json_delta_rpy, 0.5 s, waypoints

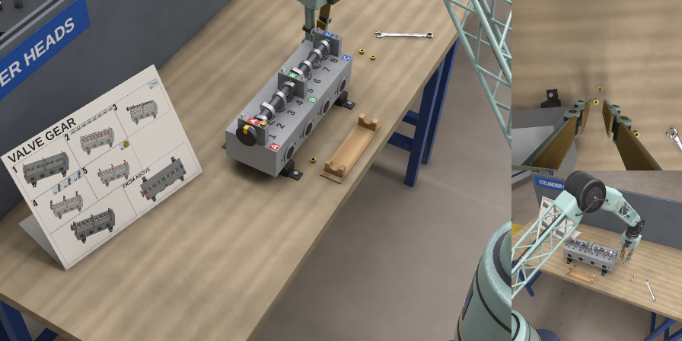R 806 -467 60, -1 0 -100, -22 -97 0, 30. Camera 59 1106 1438, 35 -58 -74, -86 -51 0

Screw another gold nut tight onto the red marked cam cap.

{"arm": {"position": {"x": -0.5, "y": 1.5, "z": -22.8}, "rotation": {"roll": -0.4, "pitch": -0.4, "yaw": -0.1}}}
